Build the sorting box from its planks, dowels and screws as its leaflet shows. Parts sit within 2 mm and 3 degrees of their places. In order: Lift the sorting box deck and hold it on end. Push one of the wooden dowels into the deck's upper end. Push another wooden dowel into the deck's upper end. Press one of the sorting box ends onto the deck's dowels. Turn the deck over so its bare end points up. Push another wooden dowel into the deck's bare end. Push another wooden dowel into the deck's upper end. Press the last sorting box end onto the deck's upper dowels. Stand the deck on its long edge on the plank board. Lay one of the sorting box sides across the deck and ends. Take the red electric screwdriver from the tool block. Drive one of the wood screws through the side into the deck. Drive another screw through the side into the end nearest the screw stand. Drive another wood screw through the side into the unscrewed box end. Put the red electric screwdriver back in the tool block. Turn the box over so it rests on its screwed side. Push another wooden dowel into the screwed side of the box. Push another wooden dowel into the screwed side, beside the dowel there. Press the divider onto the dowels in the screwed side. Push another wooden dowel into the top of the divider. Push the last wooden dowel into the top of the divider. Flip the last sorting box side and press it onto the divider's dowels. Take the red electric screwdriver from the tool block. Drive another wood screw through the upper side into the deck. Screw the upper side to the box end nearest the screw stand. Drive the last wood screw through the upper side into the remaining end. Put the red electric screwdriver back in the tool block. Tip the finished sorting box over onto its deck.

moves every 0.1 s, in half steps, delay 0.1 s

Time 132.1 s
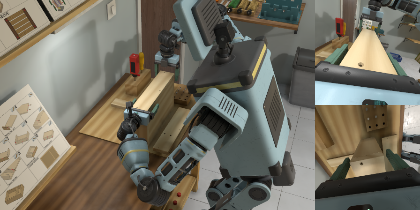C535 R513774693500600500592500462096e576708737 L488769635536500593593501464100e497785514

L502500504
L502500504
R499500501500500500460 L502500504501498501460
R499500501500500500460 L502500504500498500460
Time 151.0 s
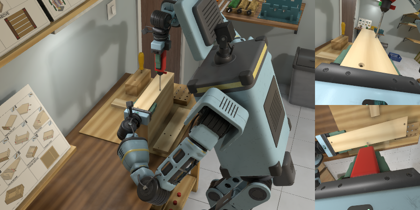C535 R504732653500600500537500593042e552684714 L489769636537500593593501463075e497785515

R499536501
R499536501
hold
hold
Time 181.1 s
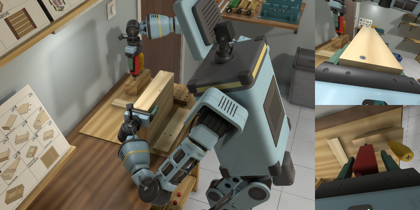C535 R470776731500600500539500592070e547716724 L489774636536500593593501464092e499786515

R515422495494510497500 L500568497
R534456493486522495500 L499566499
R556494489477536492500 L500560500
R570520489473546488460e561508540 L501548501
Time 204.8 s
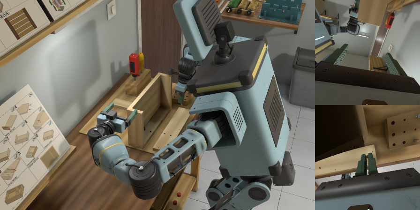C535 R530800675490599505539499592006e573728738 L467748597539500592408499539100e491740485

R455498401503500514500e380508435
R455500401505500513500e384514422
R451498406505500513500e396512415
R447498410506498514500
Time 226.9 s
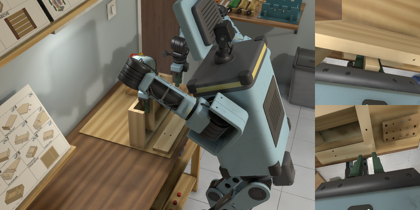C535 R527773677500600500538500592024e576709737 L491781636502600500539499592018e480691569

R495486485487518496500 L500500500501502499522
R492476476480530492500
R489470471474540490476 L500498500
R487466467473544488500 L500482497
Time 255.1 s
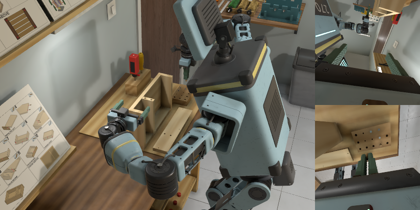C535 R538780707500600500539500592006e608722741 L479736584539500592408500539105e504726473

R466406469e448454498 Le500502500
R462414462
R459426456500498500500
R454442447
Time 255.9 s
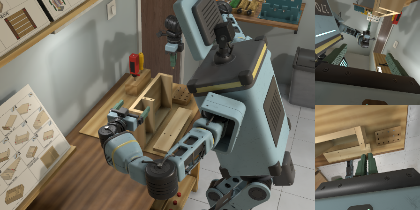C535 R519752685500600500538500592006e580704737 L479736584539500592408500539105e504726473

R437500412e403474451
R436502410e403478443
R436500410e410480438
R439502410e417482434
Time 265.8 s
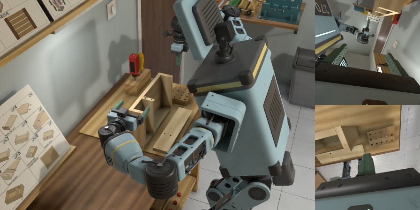C535 R529758699500600500539500592000e592711740 L479736584539500592408500539105e504726473

R539574547
R536584541
R535590538501500499500
R535592538
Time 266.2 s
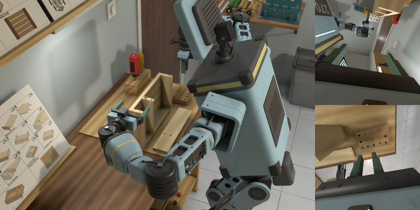C535 R537775709500600500539500592024e606720742 L479736584539500592408500539105e504726473

R535590538
R534586537
R529570530
R519550521
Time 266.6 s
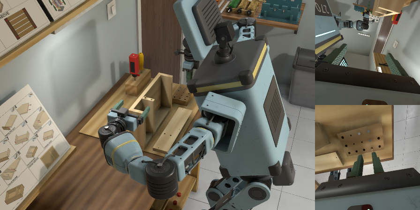C535 R545794717500600500538500592024e616726740 L479736584539500592408500539105e504726473

R509526511
hold
hold
hold
R500512500
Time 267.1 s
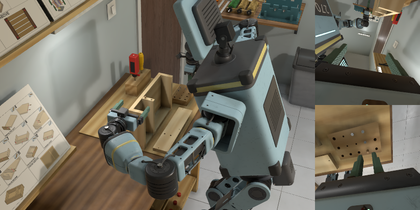C535 R546799719500600500539500592024e619728739 L479736584539500592408500539105e504726473

R500526500500502500500
R501538499
R500542500
R500536500
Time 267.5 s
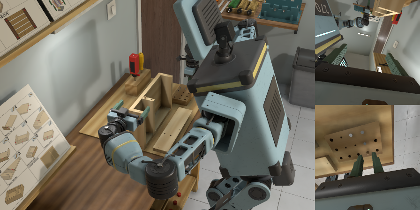C535 R547804719500600500539500592024e618728740 L479736584539500592408500539105e504726473

R500524500
R500512500
hold
hold
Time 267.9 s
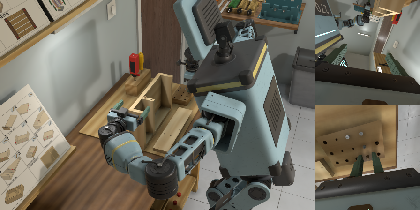C535 R547809719500600500539500592024e617729740 L479736584539500592408500539105e504726473

R500500500500500500476
hold
hold
hold
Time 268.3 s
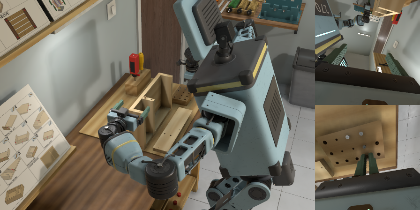C535 R547809719500600500539500592007e617729740 L479736584539500592408500539105e504726473

R500496500
R500484500
R499468499
R497446494
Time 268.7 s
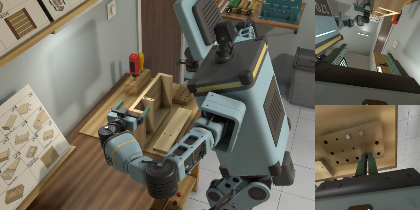C535 R547808719500600500539500592006e617729740 L479736584539500592408500539105e504726473

R493430490
R482418481
R471410470e468476508 Le499500499
R465408462e454468512
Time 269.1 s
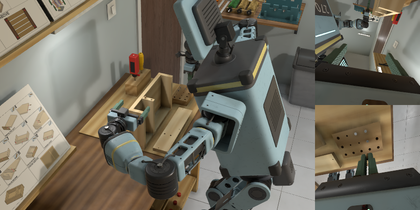C535 R545793716500600500539500592006e618727740 L479736584539500592408500539105e504726473

R463406460e448464509
R464406459e442464506
R462406459e439458501
R460416455e438454500
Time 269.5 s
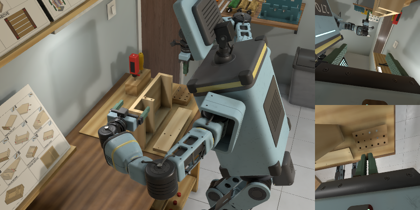C535 R537773708500600501539499592006e607720741 L479736584539500592408500539105e504726473

R458426448e432450494
R457438438
R455452431
R453466424
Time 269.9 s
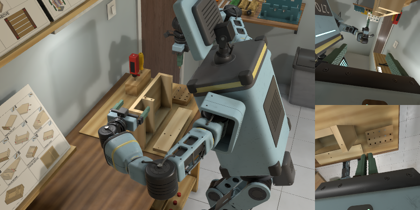C535 R528756697500600501539499592006e591709740 L479736584539500592408500539105e504726473

R450478416e410456468
R448490409e407462462
R445498406499498501500e403470454
R445502403e406474448
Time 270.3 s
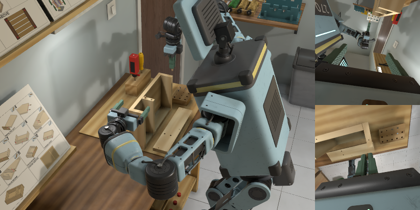C535 R518751679501600501539499592006e572700733 L479736584539500592408500539105e504726473

R447502402e407476438
R447500402e413478433
R447502404e417486428
R448502406e424488424
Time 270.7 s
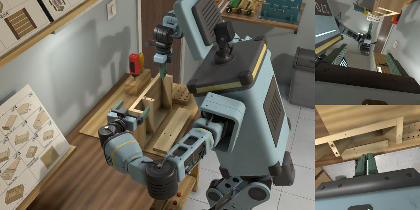C535 R506751657501600500539499592006e551695720 L479736584539500592408500539105e504727473

R451506411e435490426
R459516427e447500437
R468524446e460510455
R483528471
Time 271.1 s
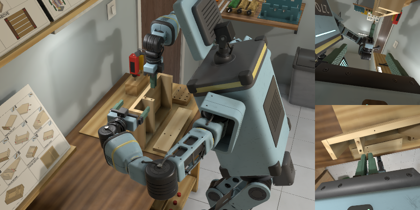C535 R497752640501600500539500592006e537693704 L479736584539500592408500539105e504726473

R493524490
R499514499
hold
R500500500
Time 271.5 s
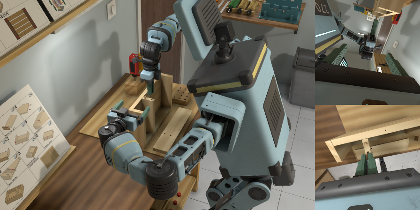C535 R494758634500600500539500592006e533696701 L479736584539500592408500539105e504726473

hold
R500502500
R503506500
R503512500
R503516500
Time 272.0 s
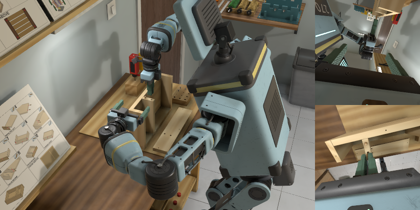C535 R494758634500600500539500592006e533696701 L479736584539500592408500539105e504726473

R503520500
R503522500
R500520500
R499514499
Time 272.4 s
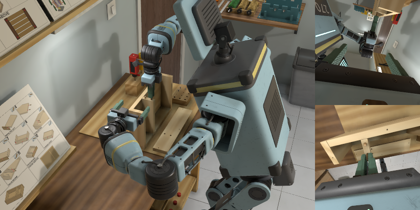C535 R495762634500600500539500592006e532698701 L479736584539500592408500539105e504726473

R499514499
hold
hold
R501506499
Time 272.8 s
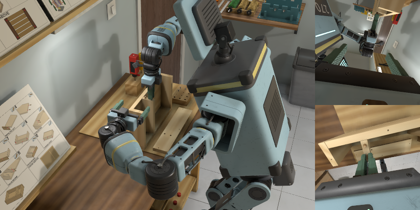C535 R494764634500600500539500592006e532699701 L479736584539500592408500539105e504726473

hold
R500500500
hold
hold
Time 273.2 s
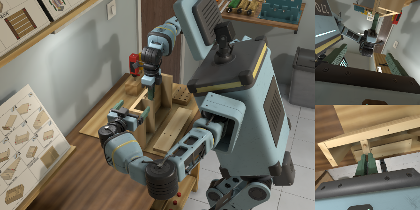C535 R495764634500600500539500592006e532699701 L479736584539500592408500539105e504726473

hold
R500500500500500500514
hold
hold
hold
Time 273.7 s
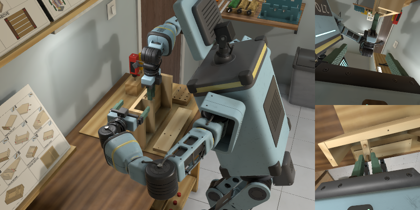C535 R494764634500600500539500592020e532699701 L479736584539500592408500539105e504726473

hold
R500490500
R500480500
R500472500
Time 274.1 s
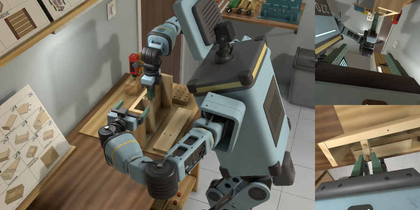C535 R495763634500600500539500592020e532698701 L479736584539500592408500539105e504726473

R499470499
R499478499
hold
hold
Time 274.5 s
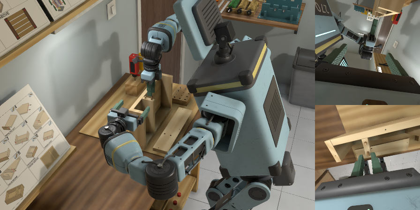C535 R494758634500600500539500592020e533696701 L479736584539500592408500539105e504726473

R500500500500500500480
hold
hold
hold
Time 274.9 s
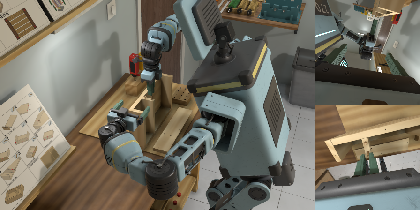C535 R494758634500600500539500592011e533696701 L479736584539500592408500539105e504726473

R500502500
R500506500
R500512500
R500518500
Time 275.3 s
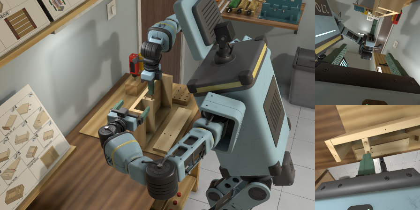C535 R494758634500600500539500592000e533696701 L479736584539500592408500539105e504726473

R500524500
R500524500
R501530501
R499536501
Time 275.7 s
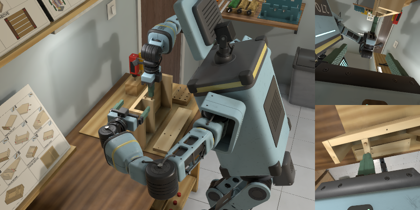C535 R494761634500600500539500592000e532698701 L479735584539500592408500539105e504726473

R500538503
R497540503
R497540503
hold
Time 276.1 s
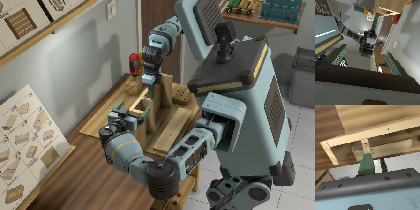C535 R495763634499600500539501592000e532699701 L480736584539500592408500539105e504726473

R500536503
hold
hold
R502524504
R503512503e498498496
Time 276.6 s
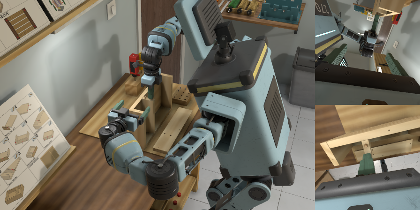C535 R494764634499600500539501592000e532699701 L479736584539500592408500539105e504726473

R503490503501504499500
R507468501500510500500
R518460501500526500500
R528468502500544500500
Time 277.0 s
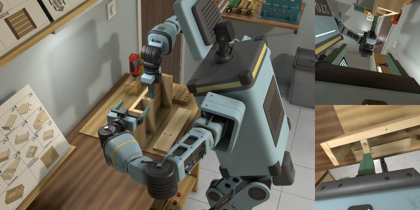C535 R495761634500600500542500591000e533697702 L479736584539500592408500539105e504726473

R534484502500556500500e522470509
R535490503500564500500e523468508
R538492503500566500500e524470509
R538492503500566500500e523472508
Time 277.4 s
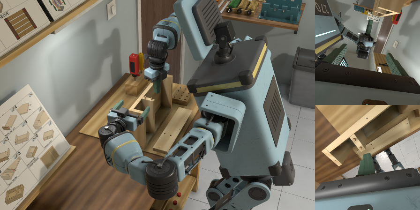C535 R502756635500600500573500568000e537691703 L479736584539500592408500539105e504726473

R540494504499566499500e524474509
R538492503497566500500e527470506
R538494503499566501500e527470503
R538494503500564500500e526470502
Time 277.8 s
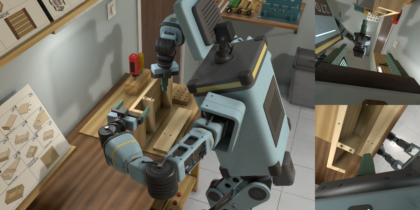C535 R510754636500600500597500524000e543684705 L479736584539500592408500539105e504727473

R537498504500562500500e526472502
R535506503499560499500e521478501
R527526503499548499500e510490498
R519546504500534500500
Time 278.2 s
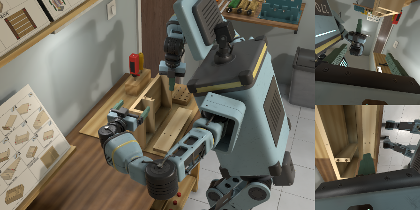C535 R518754636500600500598500478000e548678705 L479736584539500592408500539105e504726473

R507572504500520500500
R499592504500508500540
R496604504500502500540e457540487
R496606504500500500540e455542483
